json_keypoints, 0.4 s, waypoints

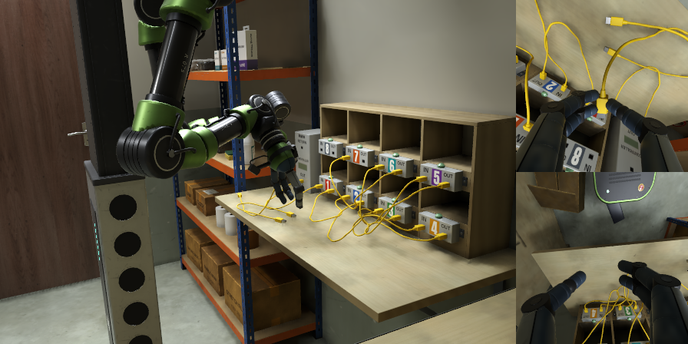R 284 -213 1060, 26 0 -96, 0 100 0, 46, tips 0 -31 145, 12 31 147, -12 32 146. L 493 201 1043, 41 -1 -91, -43 88 -21, 9, tips 0 14 144, 12 -13 146, -12 -12 146. Base. Camera -247 -1193 1402, 40 89 -23, 91 -42 -5
{"right": {"points": [252.6, -213.1, 1175.7, 284.1, -245.9, 1060.0, 284.2, -180.4, 1060.0], "thumb": [0.0, -31.5, 145.0], "index": [11.5, 30.7, 146.8], "middle": [-11.5, 31.6, 146.3]}, "left": {"points": [443.0, 202.3, 1152.5, 486.3, 213.4, 1040.2, 499.0, 187.8, 1046.3], "thumb": [0.0, 13.7, 143.8], "index": [11.5, -12.8, 146.1], "middle": [-11.5, -12.4, 146.2]}, "base": [0.0, 0.0, 0.000]}

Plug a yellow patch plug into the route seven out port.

{"right": {"points": [253.9, -213.3, 1176.0, 284.5, -245.4, 1059.8, 284.2, -179.5, 1060.2], "thumb": [0.0, -31.8, 144.9], "index": [11.5, 31.3, 146.7], "middle": [-11.5, 31.8, 146.3]}, "left": {"points": [475.0, 110.8, 1177.7, 521.0, 104.6, 1066.6, 524.9, 85.5, 1071.1], "thumb": [0.0, -13.0, 129.0], "index": [11.5, 11.1, 134.1], "middle": [-11.5, 11.5, 134.2]}}
